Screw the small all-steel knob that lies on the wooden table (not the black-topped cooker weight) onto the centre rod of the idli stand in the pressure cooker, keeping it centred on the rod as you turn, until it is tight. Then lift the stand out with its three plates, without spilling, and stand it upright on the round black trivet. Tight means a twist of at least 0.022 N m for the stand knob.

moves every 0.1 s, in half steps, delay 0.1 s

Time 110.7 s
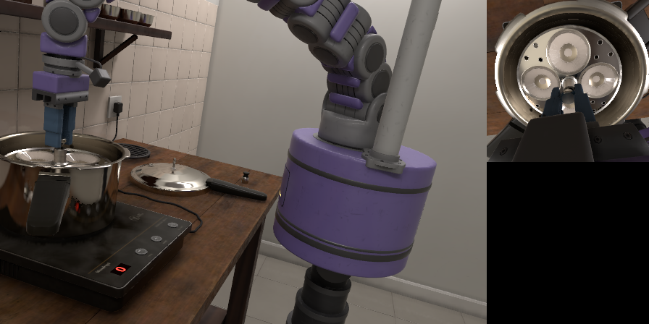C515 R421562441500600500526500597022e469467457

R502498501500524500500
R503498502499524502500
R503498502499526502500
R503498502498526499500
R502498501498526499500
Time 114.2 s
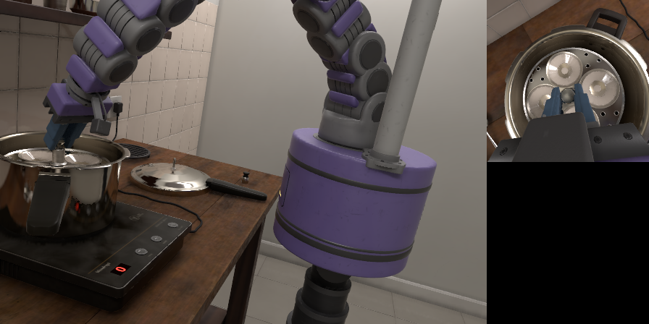C515 R420561441456583534560499580022e486465436

hold
hold
R503490500
R503484500
R503472502
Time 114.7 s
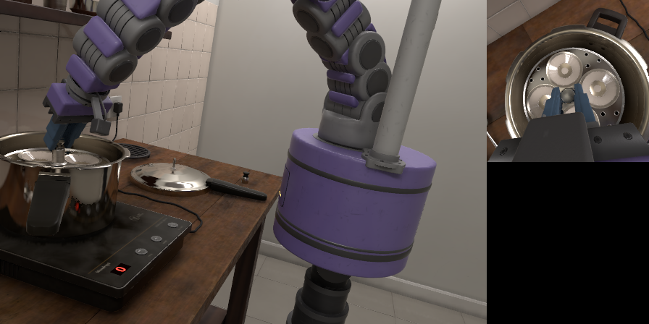C515 R419561441456583534560499580022e486465436

R505462504
R505450504
R506436502
R504424501
R504418501
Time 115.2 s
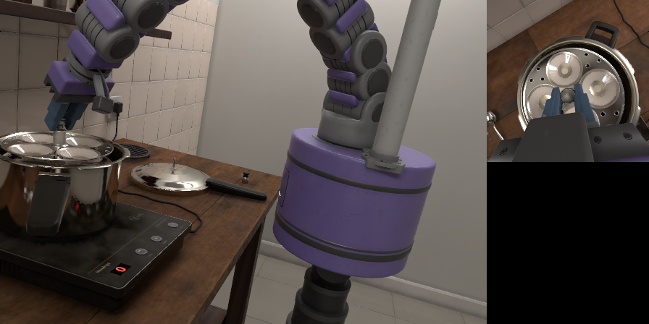C515 R420550441456583533559499580022e488458438

R504414501
R503410502
R503406502
R504408505
R505422524e510462530
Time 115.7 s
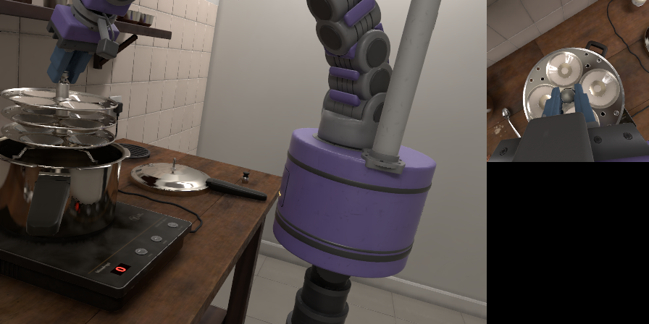C515 R420528441456583533559500580022e494444442

R503438550e504468542
R505464578
R505480598
R508492607
R508492612
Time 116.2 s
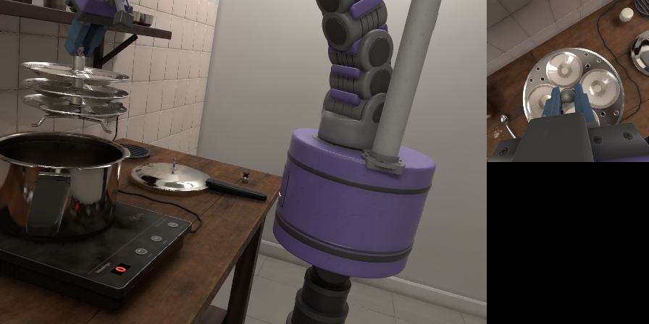C515 R420519459455583533559500581022e497435456

R508492612
R507490609
R509492610e498492578
R507490609e501492580
R506492611e499496576
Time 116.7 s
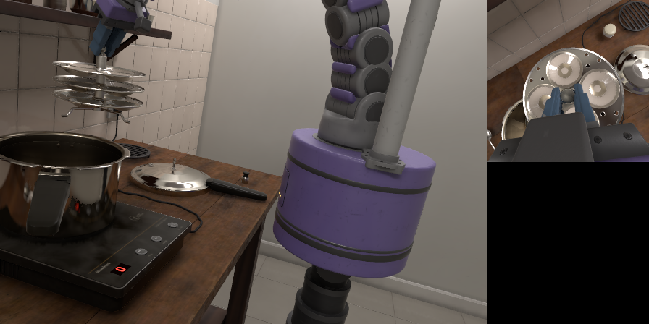C515 R421519489456583533559500581022e498431478

R508498612e496502576
R504506610502500501500
R501508607
R500512609502502501500
R496518608
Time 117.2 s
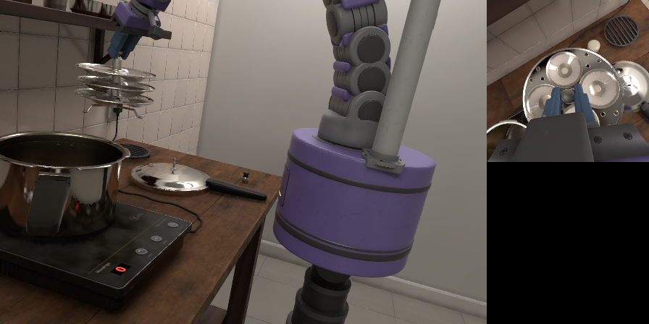C515 R422522519455583533559500581022e498432499

R492524606
R492528603
R491530600e480538575
R490532599
R490536599
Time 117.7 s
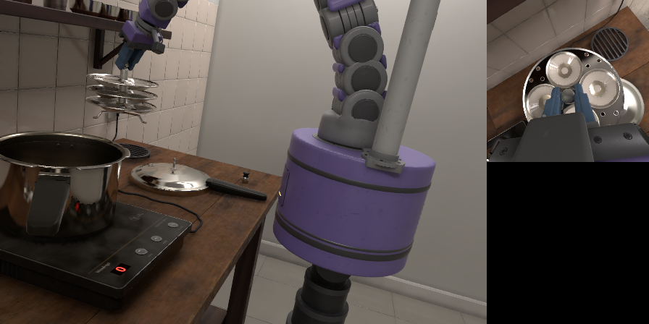C515 R418532547455583533559500580022e494440520

R490534599
R488532598
R488534598
R488534598
R489532596
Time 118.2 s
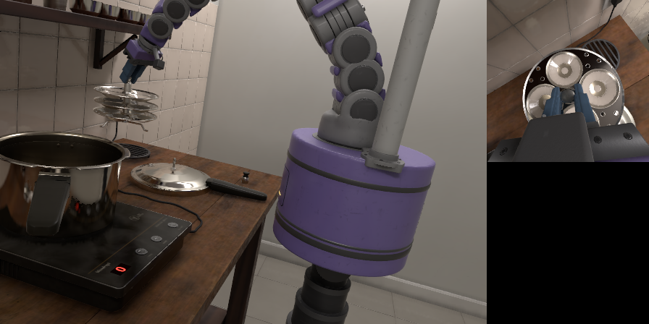C515 R414544574455583532559501581022e490453539

R490532592
R488528585
R487526575
R488520568
R489516556
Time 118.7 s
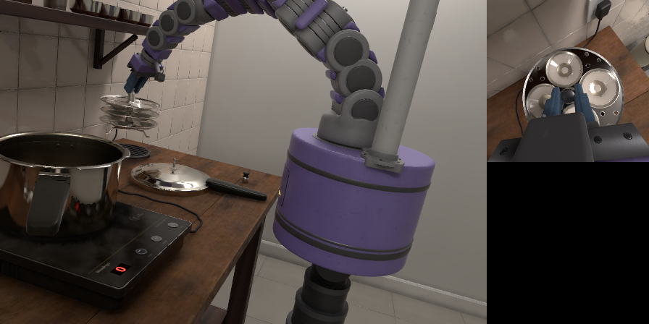C515 R411555599456584533560500580022e484469550

R489514546
R490508537
R493510530
R496508526502498501500
R497510525
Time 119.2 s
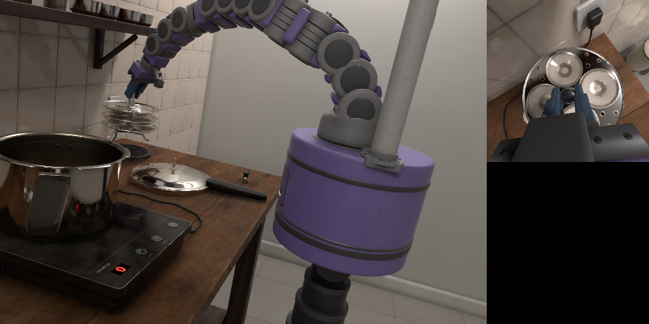C515 R409561613456583533560500580022e479479556

R499520522
R500522520
R499520514
R501518508
R502510504
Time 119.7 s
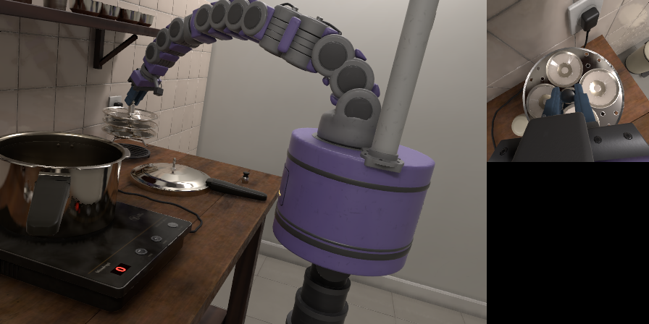C515 R408569619456583533559500581022e476488561

R504500501
R504494498
hold
hold
hold
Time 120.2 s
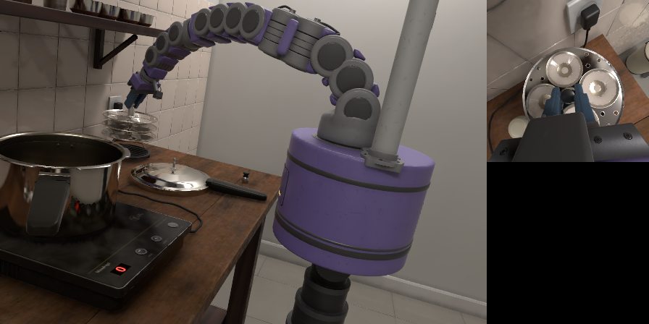C515 R408571620455583533559500581022e475491561

hold
R505490496502500501500
R504494498
R504498498
R502500497
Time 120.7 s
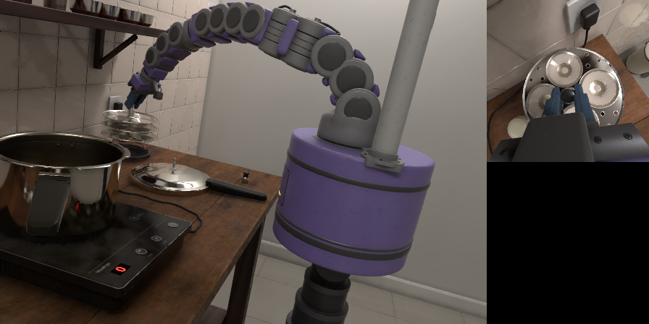C515 R408571620455583533559500581022e476491561

R504502495
R504502495
R504502498
R504498498
R502498497
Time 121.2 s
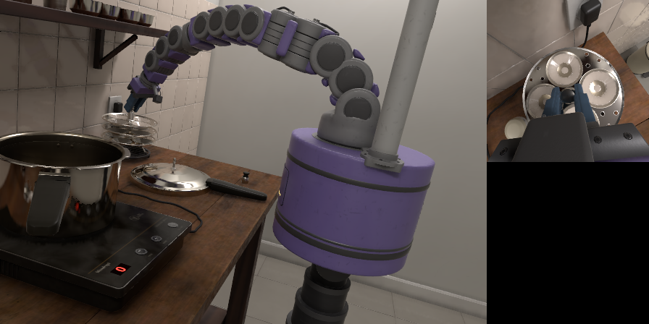C515 R408574620455583533559500581022e475493562

R502496497
hold
hold
R505496496
R504498495
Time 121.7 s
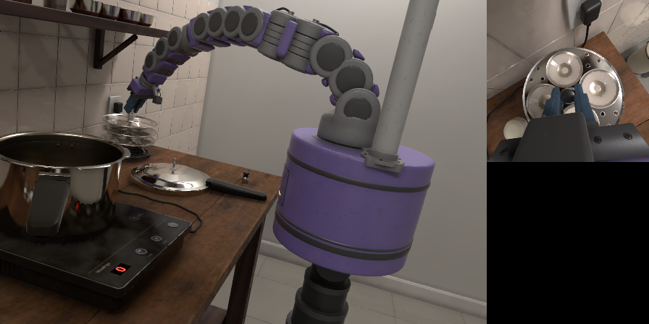C515 R408575620455583533559500580022e475494562

hold
R502498497
hold
hold
R502498497500508500500
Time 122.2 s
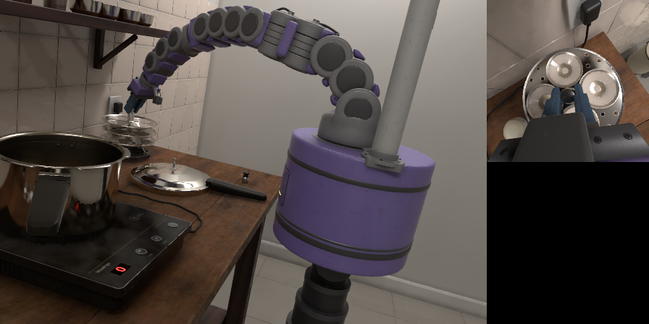C515 R408575620455583533559500580022e475494562

R502496497500514500500
R502496497502512501500
hold
hold
R501500498500500500520
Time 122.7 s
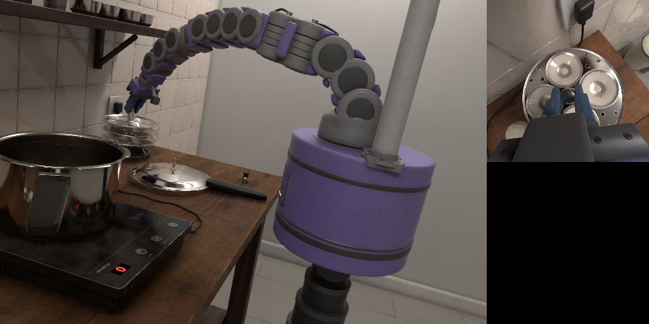C515 R408575620457583536565500576022e474495559

hold
hold
hold
R502492497500500500503
R505482496
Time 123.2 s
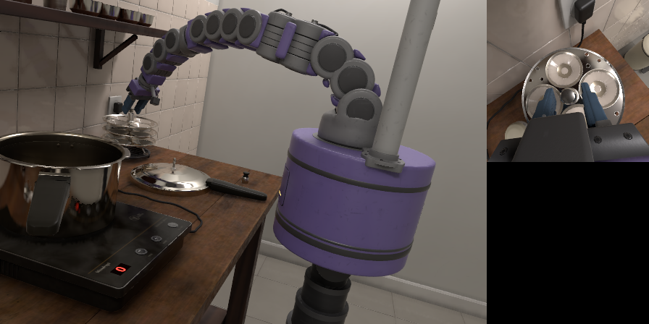C515 R408576620458583536565500576045e474496559

R510468493500500500507
R526448482
R543436472500502500509
R556436464
R566450457
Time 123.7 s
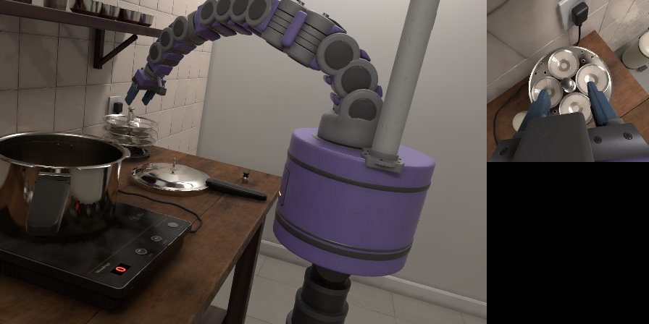C515 R414564615457583536565500576061e479485557

R563462457501502498507
R559472459500502497500
R554478463
R545480469
R535480479
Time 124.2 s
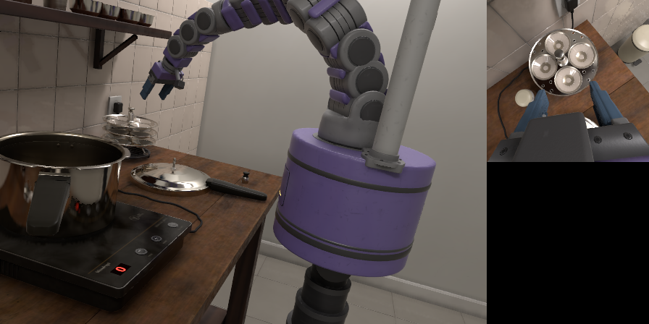C515 R429556604457583536565500576068e498474553

R525490489
R511492495498500499503
R504494495
hold
hold
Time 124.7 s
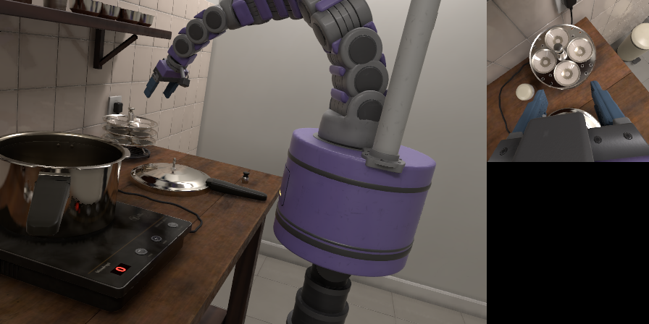C515 R432554602458583536565500576071e505470556

R504496498
hold
hold
hold
hold
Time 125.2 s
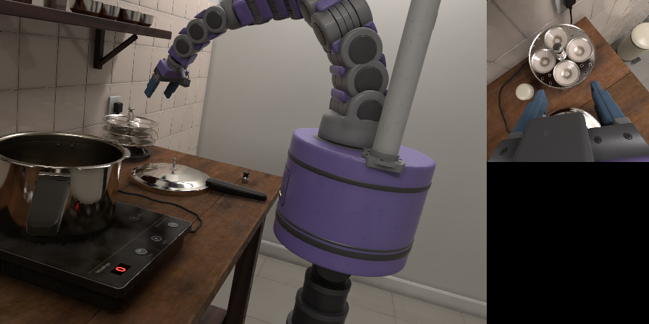C515 R432554602458583536565500576071e505470556

hold
R500496493
R501496491
hold
hold
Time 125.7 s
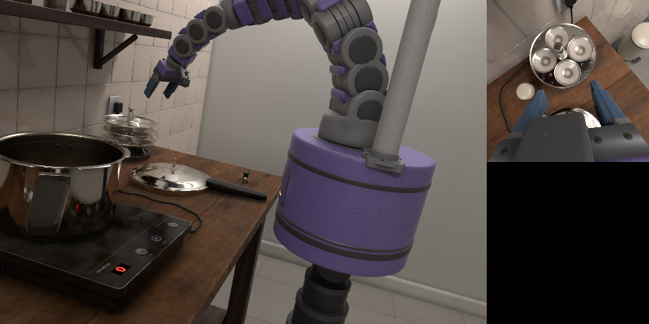C515 R432554601458583536565500576071e505470556

hold
hold
hold
hold
hold
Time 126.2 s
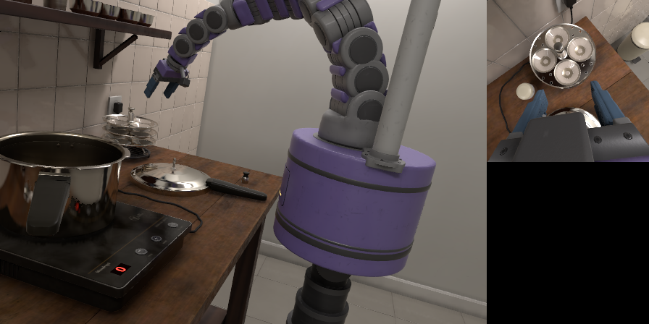C515 R432554602458583536565500576071e505470556

hold
hold
hold
hold
hold
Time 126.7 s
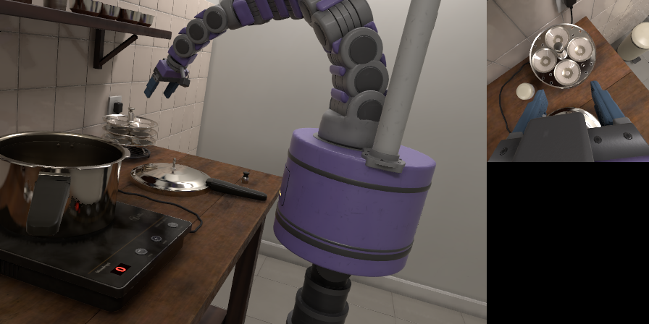C515 R432554602458583536565500576071e505470556

hold
hold
hold
hold
hold
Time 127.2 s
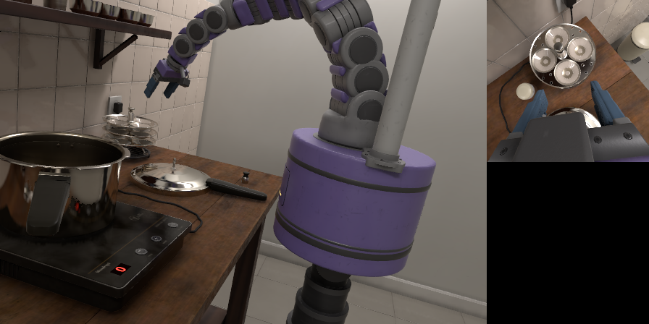C515 R432554602458583536565500576071e505470556

done
